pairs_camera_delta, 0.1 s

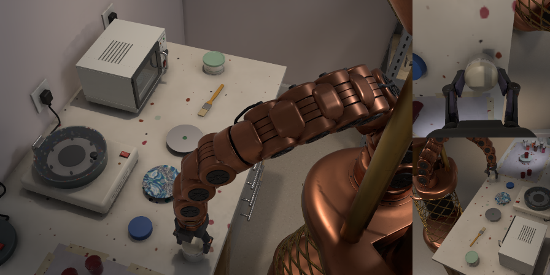R -33 274 1142, 2 66 75, 93 27 -25, 61. Camera 1090, -1 -66 -75

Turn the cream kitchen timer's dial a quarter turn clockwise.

position x=+0 y=+0 z=+0 grip=+15
